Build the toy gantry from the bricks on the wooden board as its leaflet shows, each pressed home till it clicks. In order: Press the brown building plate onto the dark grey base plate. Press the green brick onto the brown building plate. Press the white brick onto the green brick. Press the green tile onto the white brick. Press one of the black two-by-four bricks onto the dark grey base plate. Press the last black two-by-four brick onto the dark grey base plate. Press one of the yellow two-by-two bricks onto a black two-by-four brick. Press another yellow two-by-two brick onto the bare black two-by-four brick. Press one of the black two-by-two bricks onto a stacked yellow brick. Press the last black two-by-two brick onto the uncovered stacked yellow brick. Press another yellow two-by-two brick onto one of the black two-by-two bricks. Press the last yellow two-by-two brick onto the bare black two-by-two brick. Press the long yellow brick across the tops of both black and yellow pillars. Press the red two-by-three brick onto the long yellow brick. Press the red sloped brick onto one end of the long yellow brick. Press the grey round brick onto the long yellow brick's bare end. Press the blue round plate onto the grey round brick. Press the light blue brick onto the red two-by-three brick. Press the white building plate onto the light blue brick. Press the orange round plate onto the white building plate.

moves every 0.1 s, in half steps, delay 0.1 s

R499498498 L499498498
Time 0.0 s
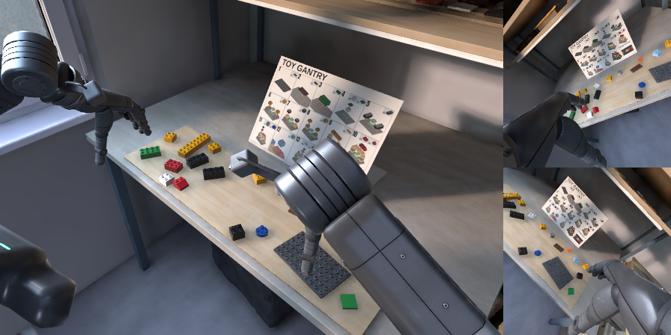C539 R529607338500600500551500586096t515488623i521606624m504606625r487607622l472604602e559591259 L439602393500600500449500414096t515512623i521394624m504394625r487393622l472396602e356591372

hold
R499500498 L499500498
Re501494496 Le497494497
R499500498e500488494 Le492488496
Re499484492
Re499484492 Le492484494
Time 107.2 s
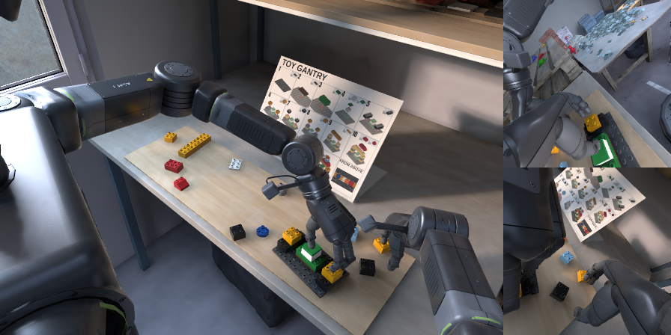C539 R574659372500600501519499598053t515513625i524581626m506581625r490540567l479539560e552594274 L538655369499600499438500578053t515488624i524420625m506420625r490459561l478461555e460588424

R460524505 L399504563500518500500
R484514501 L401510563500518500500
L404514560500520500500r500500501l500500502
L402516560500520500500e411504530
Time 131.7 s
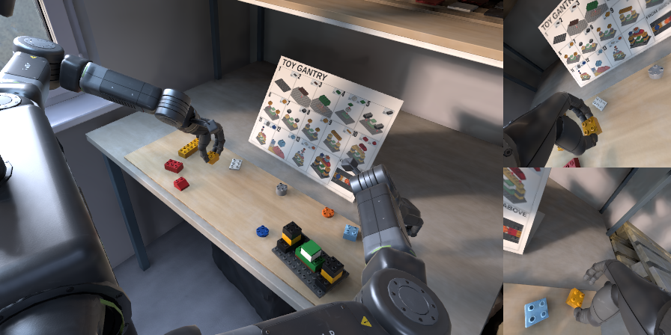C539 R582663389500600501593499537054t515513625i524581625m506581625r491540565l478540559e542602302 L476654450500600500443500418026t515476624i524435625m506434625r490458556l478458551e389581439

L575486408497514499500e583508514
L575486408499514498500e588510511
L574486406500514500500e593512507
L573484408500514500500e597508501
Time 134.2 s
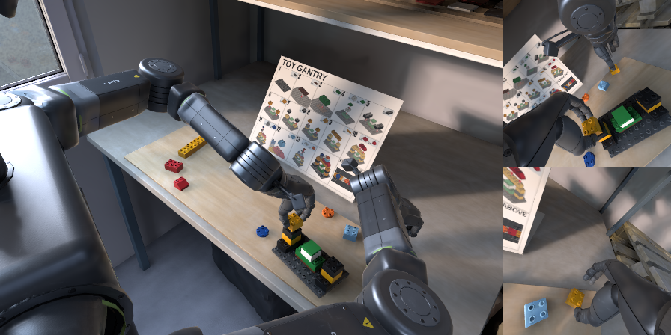C539 R582663389500600501593499537054t515513625i524581625m506581625r491540565l478540559e542602302 L526653391500600500421500439026t514476624i524435625m506434625r490457556l478458551e450589430

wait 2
L499498496502496499500
L498500494502492499500
L498502494
L499504496500496500500
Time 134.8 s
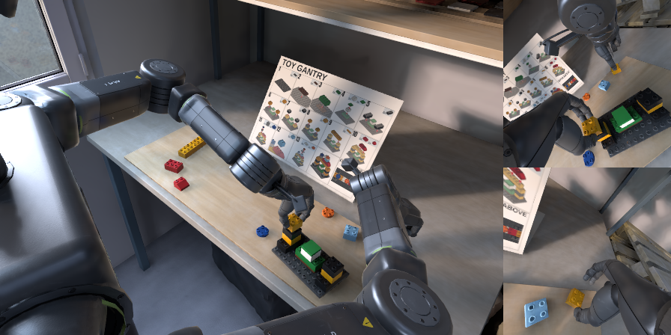C539 R582663389500600501593499537054t515513625i524581625m506581625r491540565l478540559e542602302 L526653390500600500423500436026t514476624i524435625m506434625r490457556l478458551e451590430

L497506499
L497508499
L497510499
L497512499
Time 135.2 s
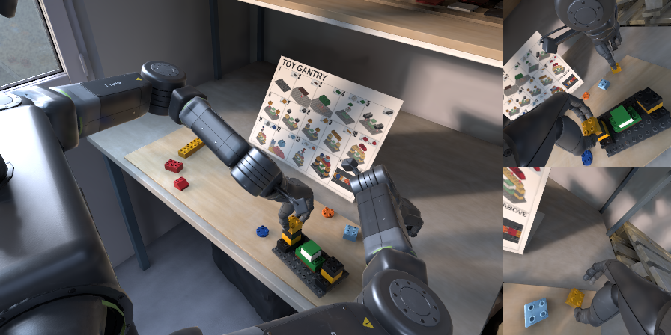C539 R582663389500600501593499537054t515513625i524581625m506581625r491540565l478540559e542602302 L526654390500600500424500436026t514476624i523435625m506435625r490457556l478458551e452591429

L496516499
L496520499
L496524499
L496524499
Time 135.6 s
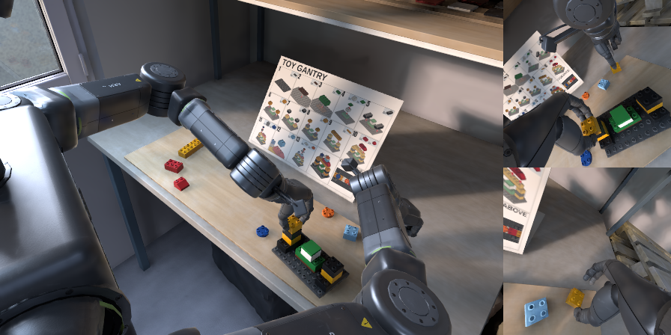C539 R582663389500600501593499537054t515513625i524581625m506581625r491540565l478540559e542602302 L526655390501600500423501436026t514476624i524435625m506435625r490457556l478458551e451592429

hold
L496516499501500502500t504476493
L496514499
L500498500500500500500
L497498499
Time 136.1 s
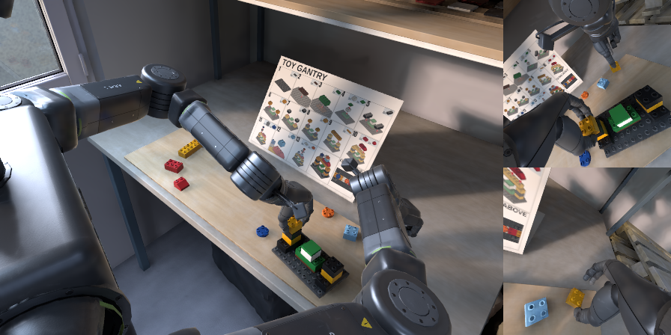C539 R582663389500600501593499537054t515513625i524581625m506581625r491540565l478540559e542602302 L526656390501600501423501436026t514476624i524435625m506435625r490457556l478458551e452592429

hold
hold
hold
hold
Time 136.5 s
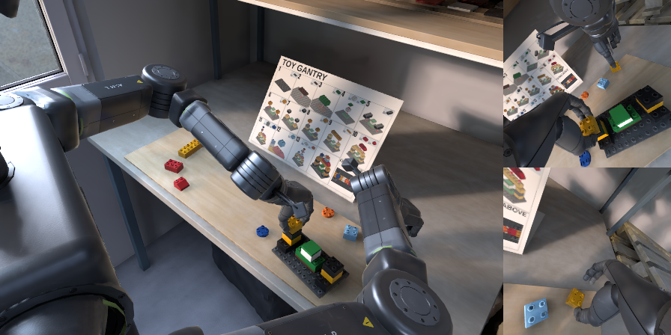C539 R582663389500600501593499537054t515513625i524581625m506581625r491540565l478540559e542602302 L526656390501600500423501436026t514476624i524435625m506435625r490457556l478458551e451592429

hold
L497498499501500502500t503478494i499510497m500510496
L497496499t501490498i499505499m500504498
Lt500501500i500499500m499500500
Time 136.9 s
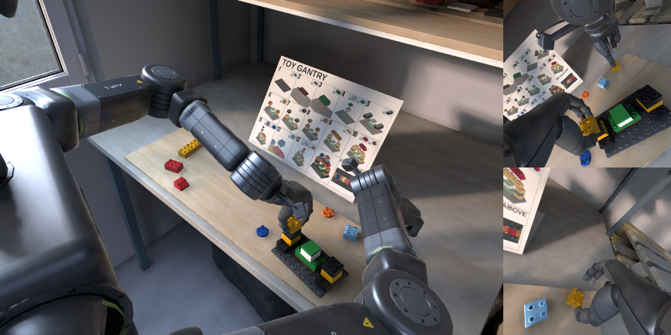C539 R582663389500600501593499537054t515513625i524581625m506581625r491540565l478540559e542602302 L526656390500600501423501436026t515476624i524435625m506435625r490457556l478458551e451592429

L497492499t500501500m500499500
L497484499t500501500i500498500m500498500
L499476498t500501500i500498500m500498500
L499468498t500503500i500497500m500497500
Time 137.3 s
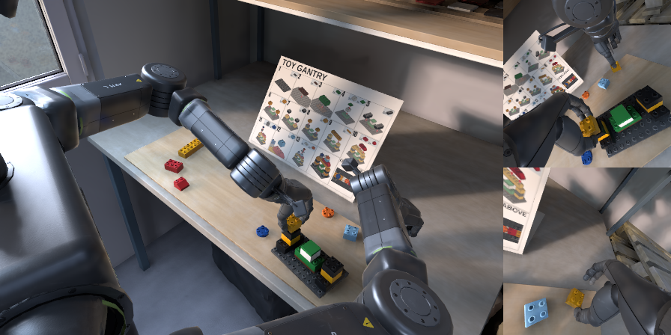C539 R582663389500600501593499537054t515513625i524581625m506581625r491540565l478540559e542602302 L525654390500600501423500436031t514478624i524433625m506432625r490457556l478458551e451592429

L499464498
L499472498t500501500i500497500m500497500r500502502l500501501
Lt501499500r500501504l501502505
Li500498500r500503505l500502504
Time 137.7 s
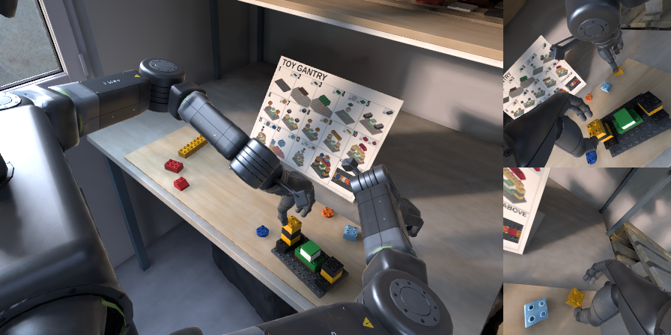C539 R582663389500600501593499537054t515513625i524581625m506581625r491540565l478540559e542602302 L526649390500600501423500436036t514480624i524429625m506429625r490459558l478459552e451589430

Lm501499500r500501506l501502504
Lt500499500l500501505
Lt500494500i500505500m501505500r500500505
L495500497m500505500
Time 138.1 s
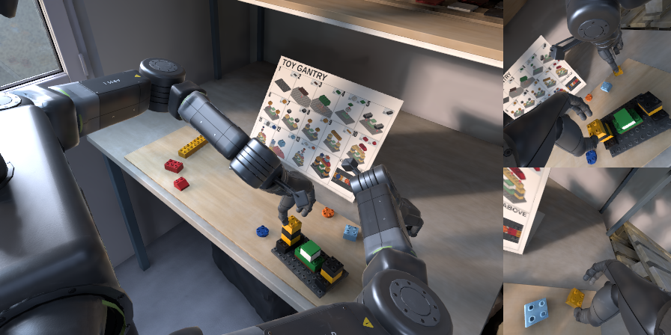C539 R582663389500600501593499537054t515513625i524581625m506581625r491540565l478540559e542602302 L526649390500600501423500436036t515479624i524428625m506428625r490460564l478461558e451589430

L494500496t500495500i500505500m500505500
L492500496t500496500i500505500m500505500
L494498496498500501500t500496500i500505500m500505500
L494498496t500496500i500505500m500505500
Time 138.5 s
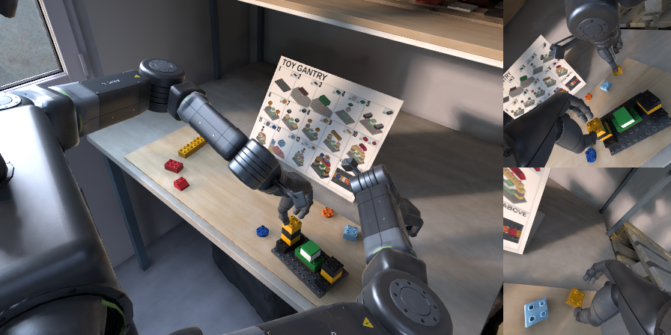C539 R582663389500600501593499537054t515513625i524581625m506581625r491540565l478540559e542602302 L525649389500600501423500436022t515472624i524435625m507435625r490460566l478461559e451589430

L494500496t500496500i500505500m500506500
L495504497t500496500i500505500m500505500
L497508499t500495500i500505500m500506500
L499510498t500495500i500506500m500506500
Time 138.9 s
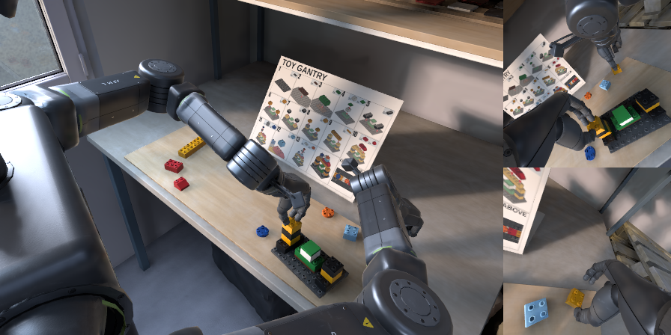C539 R582663389500600501593499537054t515513625i524581625m506581625r491540565l478540559e542602302 L524650389500600500423500436011t515468624i524441626m507442625r490460566l478461559e451590430

L497512497t500495500i500506500m500505500
L495514497t500495500i500505500m500505500
L494518496t500495500i500504500
L495518497t500495500
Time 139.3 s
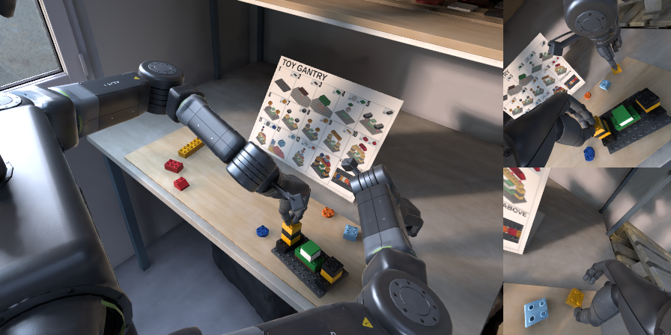C539 R582663389500600501593499537054t515513625i524581625m506581625r491540565l478540559e542602302 L524651389500600500424500436000t515462625i524449625m506449625r490460566l478461559e450591430

L496518495t500496498i500501499m500501499e502500499
L494522496t500493497i499501499m500502499r500500498l501500499e503504497
L494526496r500500497l501499498
L494530496
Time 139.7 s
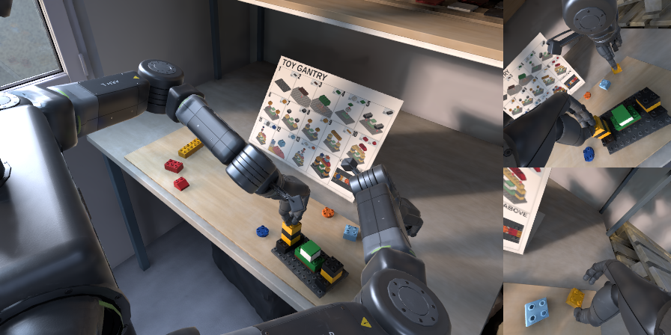C539 R582663389501600501593499537054t515513625i524581625m506581625r491540565l478540559e542602302 L524652389501600500424501436000t515462624i523451625m506450624r490460565l479461559e451590430

L500498500500500500500r500499498l500500498
hold
L502500499r500499499l500500499
Lt500493498i500502499m499502499r500500499
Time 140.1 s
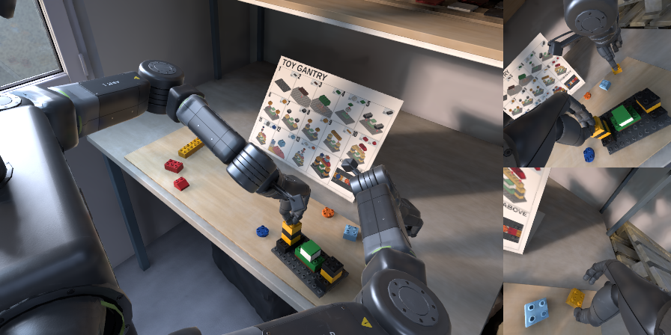C539 R582663389500600501593499537054t515513625i524581625m506581625r491540565l478540559e542602302 L525651389501600500424501436000t515461624i523451625m507450624r490459563l479461557e450590430

Lt501493498
hold
R499500498t500502500i500498500m500498500
R497514499t500505500i500495500m500495500 L496490499t500500499i500496501m500496501
R495534497m500495500 L495476504500498500500t500514501i502485502m501483502r500500502l500500502
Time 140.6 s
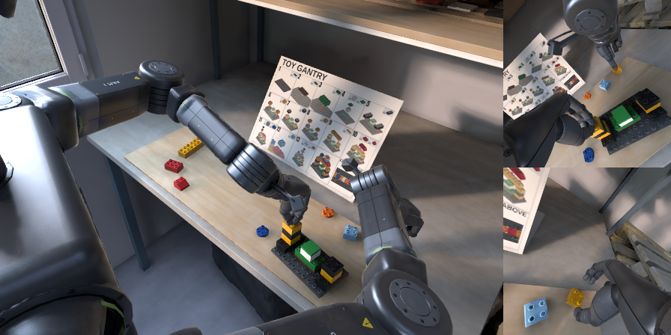C539 R582663389500600501593499537053t515513625i524581625m506581625r491540565l478540559e542602302 L525651389501600500424501436000t515460624i523450624m506450624r491459562l479460556e451590430

R495538497t500505500i500495500m500495500 L479472526500488500500t500526501i502476502m500476501
R497528499t500504500i500495500m500495500 L461480553500478500500t500526501i501473500m500475500e460486524
R497514499t500504500i500495500m500495500 L447494575500468500500i499482499m500483500r499500502l500500502e444490529
Rt500504500i500495500m500495500 L442502585500462500500m500492500e441496526
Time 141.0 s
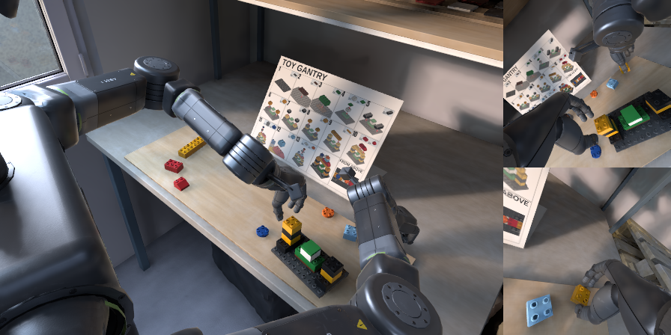C539 R582670389500600501593499537039t515519625i524573625m506573625r491540565l478540559e540605303 L519647396501600500431501428045t515484625i525424626m506424626r491459564l479460558e443588434

Rt500504500i500495500m500495500 L441506583500460500500m500497500e439500525
Rt500505500i500495500m500495500 L446508577500460500500e447504518
Rt500505500i500495500m500495500 L453508566500464500500l501501500e454504513
Rt499500500i500494500m500499500 L464506550500472500500e467500509
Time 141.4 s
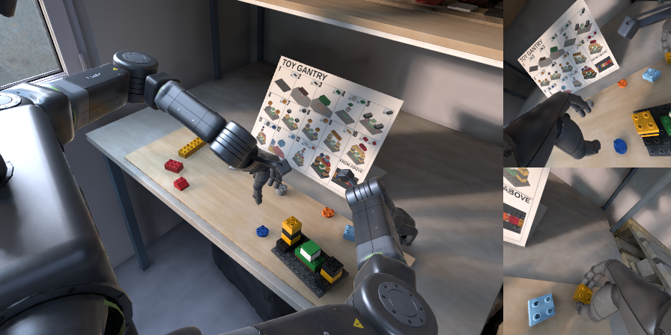C539 R581671389500600501593499537031t515523625i524568626m506568626r491540565l478540559e540605303 L509649412501600500450501413054t515488625i524419625m506419626r490459566l478460559e434588437

Rt500508498i499497499m500497498 L477502531501482502500
Rt501518495i499493498m500493497r500501498l501500498
Rt503527492i498490497m500489496r500500497
Ri499489496l501500497
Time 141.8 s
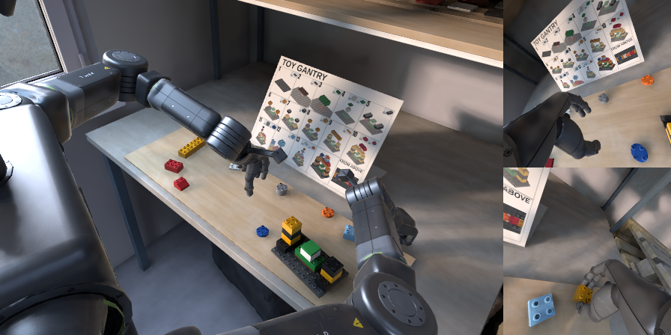C539 R581671389500600501593499537028t515524624i524566626m506567625r491540565l479540559e540605303 L504650419501600500463500407054t515488625i524419625m506419626r490459566l479461560e429588439

Ri498487496m499487495r499500497
Rr499500497l500500498
Rr500500497l500500498
R499488496 L491496509502496499500
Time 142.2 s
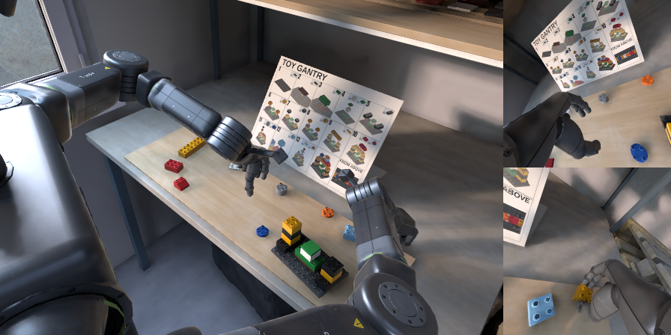C539 R581671389500600501593499537026t515525624i523566625m506566625r490540561l479540556e540605303 L504650419500600500463500407054t515488625i524419625m506419626r490460566l479461560e429588439

R496476495t502525492r500501497l500501498 L481496525502490499500
R483460487500498500500 L464500550499478498500
R462452475500492500500 L453506566499468498500
R441448461500486500500r500501498l500501498e532484437 L445508575500462500500
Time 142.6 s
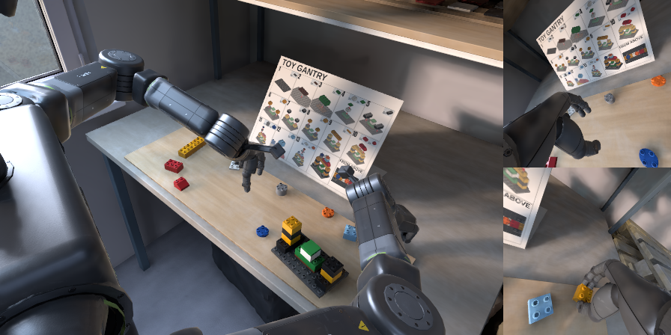C539 R579665387501600501592499538026t515525624i523566625m506566625r490541558l478541553e543603298 L499650426501600500473501404054t515488625i524419625m506419626r490460566l479461560e422588440

R428450448500484500500e532482430 L446508573500462500500
R420452443500482500500 L450508572500460500500
R415456442501480502500r500501499 L451510569500460500500
R413460443501480502500 L453510566501460502500e475496502
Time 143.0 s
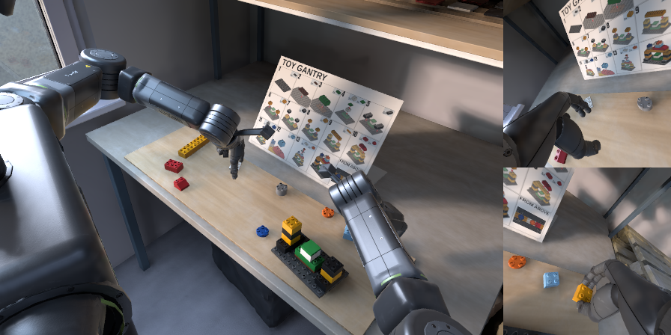C539 R565655378501600502587498549026t515525624i523566625m506566625r490541556l478541551e549601283 L489653441501600500500500400054t515488625i524419625m506419626r490460566l479461560e414588441

R416464444499480503500 L453508566500460500500e479496501
R423476448498482501500 L453508566500458500500e479498501
R437490456498486501500 L454510564500460500500e485498501
R459508472 L462508557500466500500e487500500
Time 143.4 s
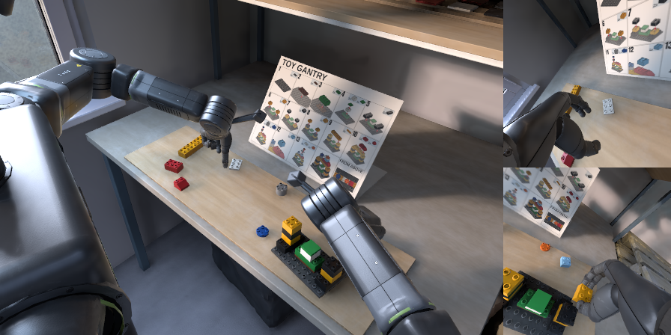C539 R549649367501600502580498560026t515525624i523566625m506566625r490542556l478542551e550600274 L479655455501600500528500404054t515488625i524419625m506419626r490460566l479461560e409587441

R481518487501496502500 L469504546502472499500e494500500
R496516495 L479502526500482500500
L491500509
hold
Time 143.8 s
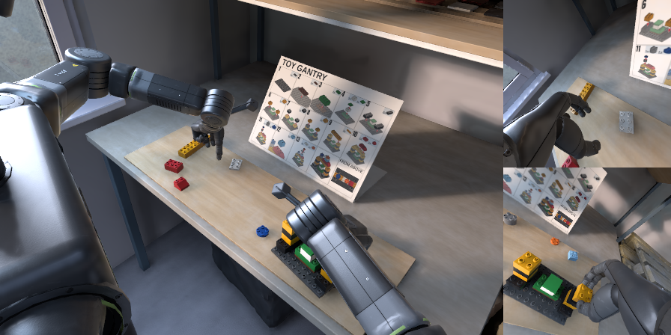C539 R545652365500600502579498562026t515525624i523566625m506566625r490542556l478541551e550601273 L473656464501600500544500410054t515488625i524419625m506419626r490459566l479461560e408587441

L501496496503500501500
hold
hold
R497500499
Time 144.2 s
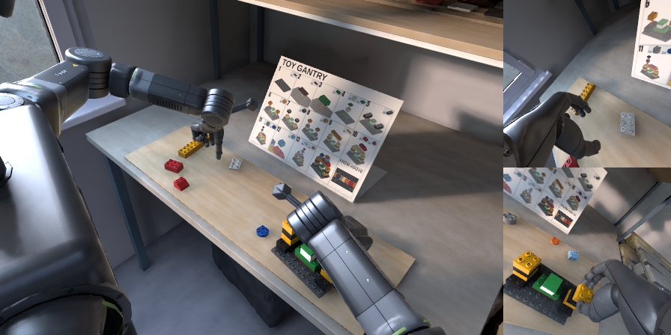C539 R545652365500600502579498562026t515525624i523566625m506566625r490542556l478541551e550601272 L473656464501600501544500410054t515488625i524419625m506419626r490460566l479461560e408587441

R498500501497498499500
R496502501
R498504501
R499506496
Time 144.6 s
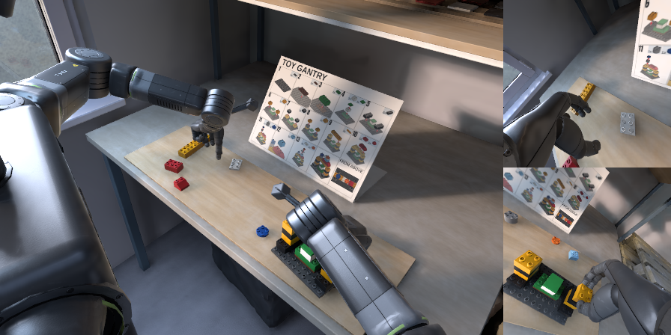C539 R545653365501600501578499562026t515525624i523566625m506566625r490542556l478541551e550601273 L473656464501600501544500410054t515488625i524419625m506419626r490460566l479461560e408587441

R501508496
R499508496
R499510496
R499514496
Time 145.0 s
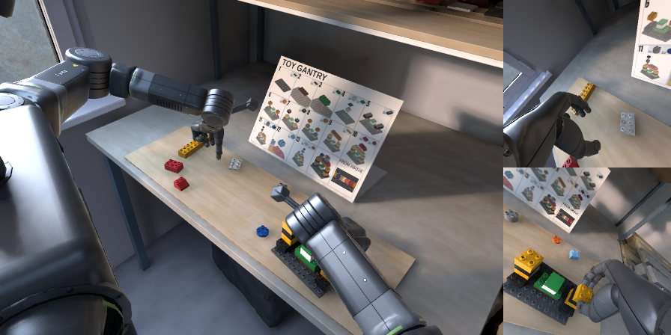C539 R545654365501600501578499562026t515525624i523566625m506566625r490542556l478541551e550602273 L473656464501600501544500410054t515488625i524419625m506419626r490460566l479461560e408587441

R499516496
R499516496
R499520496
R499522496m500489496r499501500
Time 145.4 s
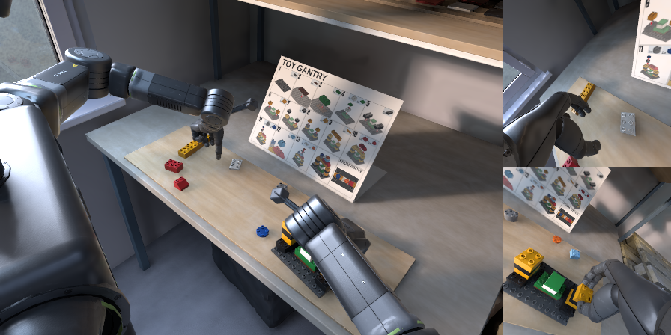C539 R545655365501600502578498562026t515525624i523566625m506566625r490542556l478541551e549603273 L473656463501600501544500410054t515488625i524419625m506419626r490459566l479461560e408587441

hold
R498516494
hold
hold
R498510494t501515496i500493498m500493498 L493496511500496500500
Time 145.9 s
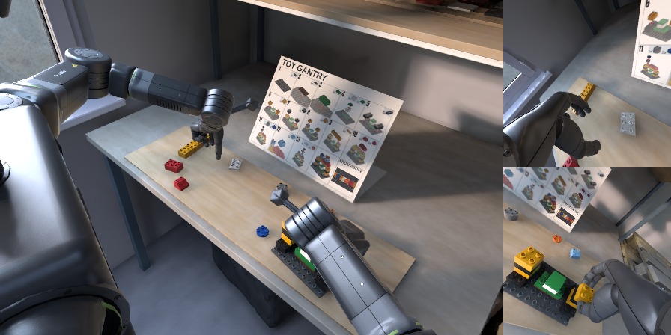C539 R545656365501600502578498562026t515525624i523566625m506566625r490543556l478542551e549603273 L473656463501600501544500410054t515488625i524419625m506419626r490460566l479461560e408587441

R498506494t500503500i500499500m500499500e502494499 L484496522500492500500
R499504496t500499500i500501500m500501500 L473500539500482500500
R499498496t500498500i499501500m500501500 L464504550500474500500
R497486497t500498500i500501500m500501500 L458508558500468500500
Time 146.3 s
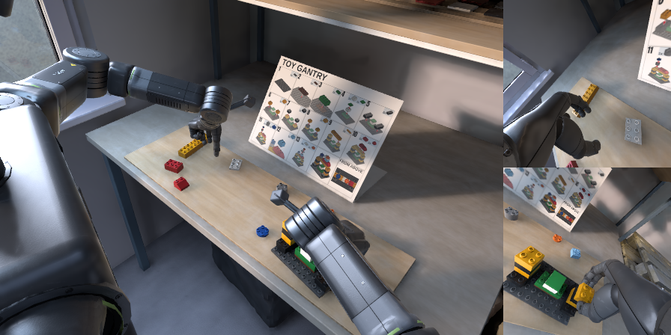C539 R545656365501600501578499562029t515524624i524567625m506567625r490543556l478542551e549602273 L470656468501600501550500413054t515488625i524419625m506419626r490460566l479461560e407587441

R501472496500498500500t500498500i500502500m500502500 L458508558500466500500
R514460491500494500500t500494500i500508500m500507500r500499502l500499501 L458510556500466500500
R534458487500490500500t500490500i500512500m500512500r501497504l501497503 L460512556500466500500
R562472477500480500500r500498506l501498505 L461514553500468500500
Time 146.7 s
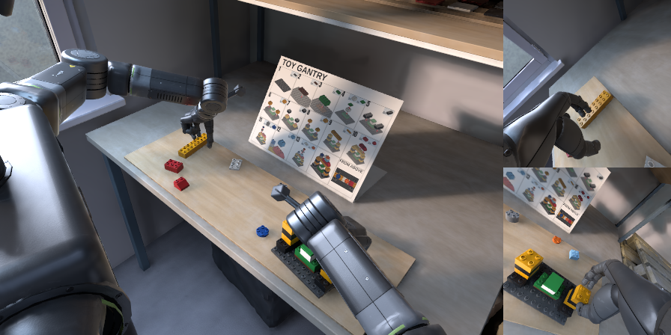C539 R546651364501600501576499564039t515519624i523573626m506572625r490542557l478541552e551599271 L461659482501600500570500429054t515488625i524419625m506419626r490459566l479461560e407589441

R583490470500474500500r500499504l501499503 L466516549502472499500
R582500468501474502500m500502500l500500502 L474516536502480499500
R566502476501478502500m500501500r500500502l500500502 L484516520500490500500
R537500485502486499500 L492510509500496500500
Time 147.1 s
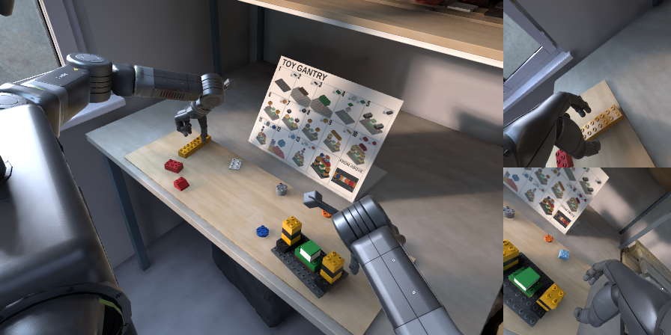C539 R560649360500600500566500575053t514512624i523580625m506581625r490540562l479539556e552595262 L455662490501600500581499442054t515488625i524419625m506419626r490460566l479461560e408590441

Rr500500502
Rr500500502l501500502
R499498498500500500500r500500502
Rr500500502
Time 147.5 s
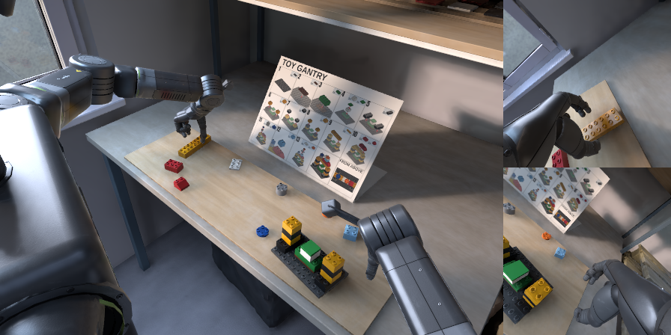C539 R564649359501600501561499579054t514512624i523580625m506581625r490540564l478539558e552594259 L454664492501600500582499443054t515488625i524419625m506419626r490459566l479461560e409591440

Rl500500501
hold
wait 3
L499514496t500495500i500505500m500505500
L499530496e515510499
